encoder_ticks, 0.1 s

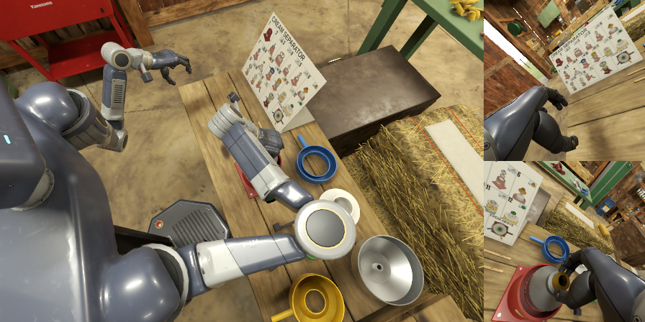R joints 17 101 -95 102 66 -98 113, 474 -54 230, 0 1 -100, 88 -48 0, 29, tips 15 24 125, 24 68 125, 6 68 125, -10 43 56, -22 42 51. L joints 85 32 -43 119 49 -88 -14, 422 399 217, 26 0 -96, -96 -1 -26, 60, tips 15 -9 124, 23 -84 126, 7 -84 125, -10 -40 66, -21 -39 59. Torso joints 535. Base. Camera 229 -263 864, 23 32 -92, 80 -60 -1
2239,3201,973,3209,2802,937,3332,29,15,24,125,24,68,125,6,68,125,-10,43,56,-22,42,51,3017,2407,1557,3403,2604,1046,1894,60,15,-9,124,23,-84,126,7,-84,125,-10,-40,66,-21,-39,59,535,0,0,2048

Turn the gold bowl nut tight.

2142,3240,906,3095,2923,855,3548,14,16,39,121,23,63,124,6,64,124,-11,43,55,-21,41,51,3018,2404,1555,3404,2602,1048,1893,60,15,-9,124,23,-85,126,6,-84,125,-10,-40,66,-21,-39,59,537,0,0,2048
